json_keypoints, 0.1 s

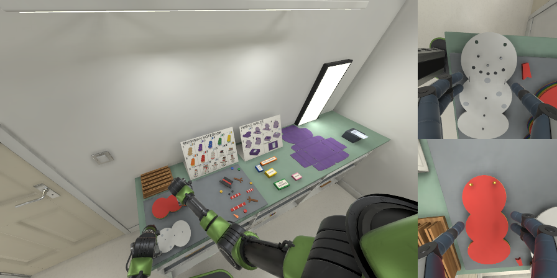R 565 70 946, 0 1 -100, -98 -21 0, 80, tips 0 -49 145, 12 48 147, -12 48 147. L 356 209 913, 0 0 -100, 98 17 0, 83, tips 0 51 145, 12 -50 146, -12 -50 147. Base. Camera 114 -17 1819, 72 -16 -68, -21 -98 0
{"right": {"points": [565.0, 68.8, 1065.6, 613.8, 79.9, 945.6, 515.6, 59.3, 945.7], "thumb": [0.0, -49.3, 145.5], "index": [11.5, 48.2, 146.7], "middle": [-11.5, 48.2, 146.7]}, "left": {"points": [355.1, 209.3, 1032.5, 406.5, 218.4, 912.8, 304.8, 200.3, 912.3], "thumb": [0.0, 50.6, 145.0], "index": [11.5, -50.0, 146.3], "middle": [-11.5, -49.7, 146.6]}, "base": [0.0, 0.0, 0.000]}

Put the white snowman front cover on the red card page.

{"right": {"points": [565.0, 68.8, 1065.6, 613.8, 79.8, 945.5, 515.4, 59.1, 945.7], "thumb": [0.0, -49.8, 145.5], "index": [11.5, 48.7, 146.6], "middle": [-11.5, 48.1, 146.7]}, "left": {"points": [352.9, 209.6, 1018.9, 404.0, 218.8, 899.1, 302.8, 200.5, 898.7], "index": [11.5, -49.6, 146.3], "middle": [-11.5, -49.1, 146.6]}, "base": [0.1, 0.1, 0.000]}
